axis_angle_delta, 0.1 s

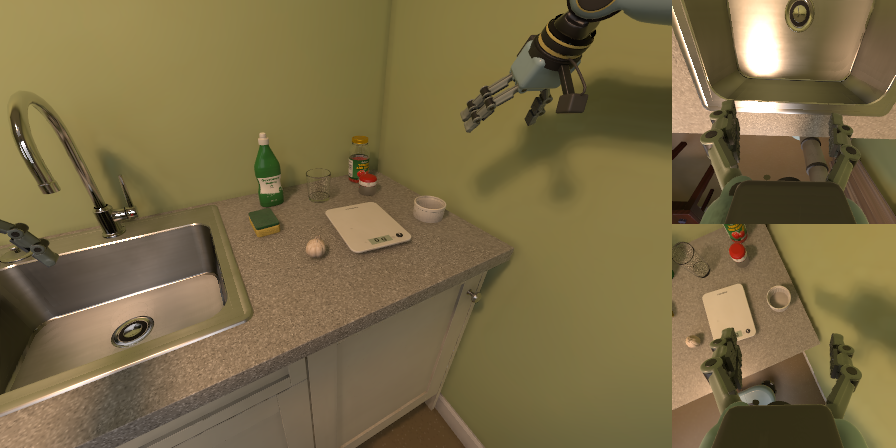R 493 -577 1213, 53 -22 -82, -38 -93 0, 104. L 614 241 1069, 0 0 -100, 0 -100 0, 104. Camera 150 -42 1330, 75 -40 -53, -47 -88 0

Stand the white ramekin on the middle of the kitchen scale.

right position: 0.0 0.0 -1.2
left position: 0.0 0.0 -1.1
